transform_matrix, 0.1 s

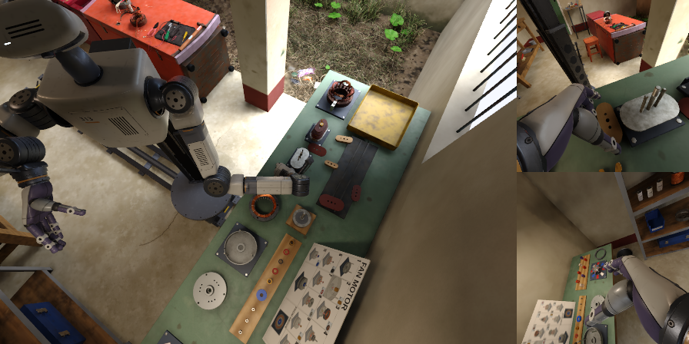R 454 -53 496, 53 73 -43, 66 -67 -33, 96, tips 15 -12 123, 21 106 124, 4 106 125, -13 107 122, -28 104 102. L 159 575 41, -33 26 -91, 62 79 0, 70, tips 15 12 123, 15 -104 124, 6 -43 74, -10 -41 66, -22 -39 59. Base. Camera 590 453 1082, -39 -1 -92, 8 100 -5
right matrix: 0.530 0.663 0.529 0.454 0.115 -0.674 0.729 -0.053 0.840 -0.326 -0.434 0.496; gripper: 0.096; thumb: 0.015 -0.012 0.123; index: 0.021 0.106 0.124; middle: 0.004 0.106 0.125; ring: -0.013 0.107 0.122; little: -0.028 0.104 0.102
left matrix: -0.715 0.617 -0.330 0.159 0.559 0.787 0.261 0.575 0.420 0.002 -0.907 0.041; gripper: 0.070; thumb: 0.015 0.012 0.123; index: 0.015 -0.104 0.124; middle: 0.006 -0.043 0.074; ring: -0.010 -0.041 0.066; little: -0.022 -0.039 0.059
base: 0.000 0.000 0.000

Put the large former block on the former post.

right matrix: 0.530 0.663 0.529 0.454 0.115 -0.674 0.729 -0.052 0.840 -0.326 -0.434 0.496
left matrix: -0.715 0.616 -0.330 0.158 0.558 0.787 0.261 0.575 0.421 0.002 -0.907 0.023; gripper: 0.071; index: 0.015 -0.106 0.124; little: -0.021 -0.039 0.059
